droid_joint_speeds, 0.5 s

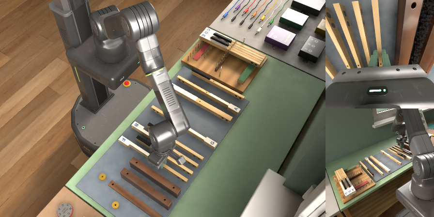R joints 25 58 70 0 53 -25, 571 -310 33, 0 0 -100, 1 -100 0, 12. Torso joints 405. Base. Camera 918 -766 1258, -33 45 -83, 81 59 -1

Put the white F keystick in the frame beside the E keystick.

[0.00, -0.13, -0.02, 0.00, 0.15, 0.00, 1.00, 0.000, 0.000, 0.000, 0.000]
